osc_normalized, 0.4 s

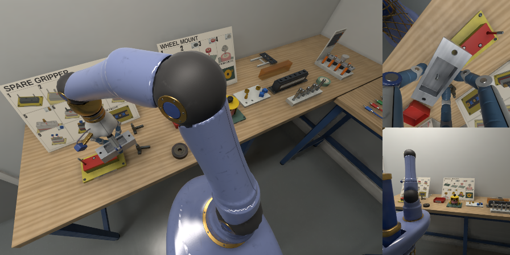R 382 331 148, 2 3 -100, 88 48 3, 44, tips 0 -46 147, 16 12 145, -20 11 145. Base. Head -14 54. Camera 11 134 666, 57 -14 -81, -24 -97 0

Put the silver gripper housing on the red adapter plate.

[0.159, 0.394, -0.014, 0.022, 0.003, -0.385, 0.60, 0.000, 0.000, 0.000, 0.000, 0.000, 0.000, 0.000, 0.000, 0.000, 0.000, 0.000, 0.000, 0.000, 0.000]
